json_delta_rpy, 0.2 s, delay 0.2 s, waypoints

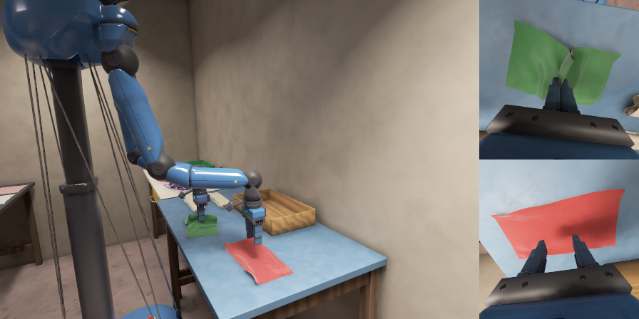R 472 -344 82, 0 0 -100, -4 100 0, 51. L 360 26 47, 0 0 -100, 0 100 0, 6. Base. Camera 92 -1197 541, 36 92 -17, 93 -37 -4

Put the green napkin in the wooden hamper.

{"right": {"position": {"x": 0.1, "y": 0.0, "z": -0.1}}, "left": {"position": {"x": 0.3, "y": -0.1, "z": 11.7}, "rotation": {"roll": -0.3, "pitch": -0.1, "yaw": 0.0}, "grip": 0.05}}
